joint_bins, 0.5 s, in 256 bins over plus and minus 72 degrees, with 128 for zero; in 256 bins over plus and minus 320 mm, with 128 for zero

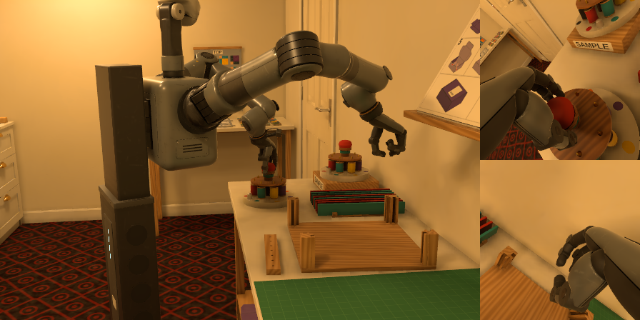R joints 118 93 -122 105 -101 53 -121, 569 -333 244, 0 0 -100, 94 -35 0, 5, tips 17 31 108, 25 61 109, 6 44 75, -13 41 66. L joints 96 63 -103 123 -119 84 -53, 453 159 122, 0 -1 -100, -74 -68 1, 56, tips 17 -10 124, 27 -83 124, 6 -83 124, -13 -41 65. Torso joints 658. Base. Camera -429 -1401 560, 43 88 -22, 90 -45 -2

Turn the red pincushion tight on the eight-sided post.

128 128 128 128 128 128 128 13 128 128 128 128 128 128 128 128 128 128 128 128 117 107 136 83 178 158 201 151 128 128 128 128 128 128 128 128 128 128 128 128 128 128 128 128
